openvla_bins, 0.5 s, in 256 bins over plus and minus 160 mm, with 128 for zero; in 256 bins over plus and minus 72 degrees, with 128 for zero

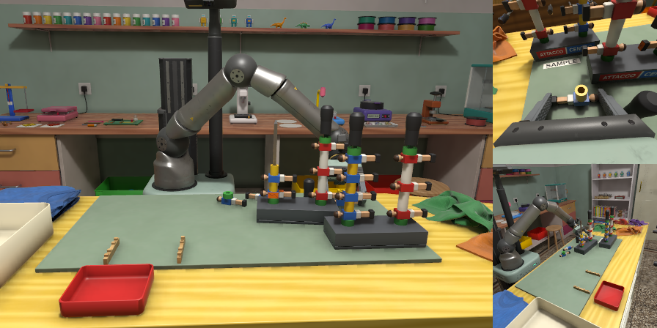R 270 93 1026, -5 77 -64, -100 -3 5, 88. Base. Camera 393, 1 -96 -27

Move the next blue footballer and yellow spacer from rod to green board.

128 133 129 129 128 128 238 128 128 128
